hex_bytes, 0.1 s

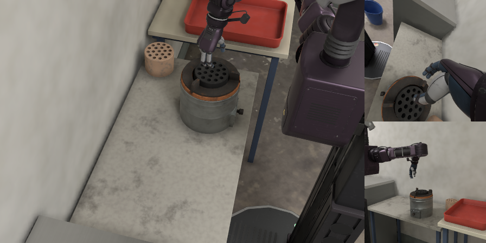R 126 898 1037, 26 93 25, -62 36 -70, 50, tips 13 8 105, 19 70 105, 5 71 105, -8 34 56, -18 33 50. Base. Camera 1243, 2 76 65, 100 -2 0

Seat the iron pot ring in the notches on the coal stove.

8008008008008008005F4800800800800800800800800800800800800800800800800800800
